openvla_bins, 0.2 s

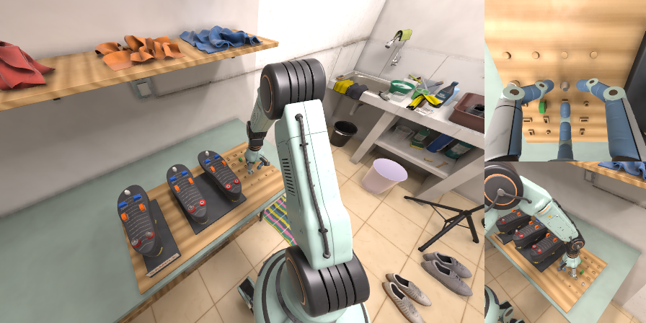R 56 34 853, -1 66 75, -99 8 -9, 42, tips 0 -29 146, 25 14 147, -25 15 146. Base. Camera 714, 0 -67 -75

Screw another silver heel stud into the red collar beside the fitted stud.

128 133 135 128 128 125 61 128 131 128 124 126 128 132 125 128 128 128 128
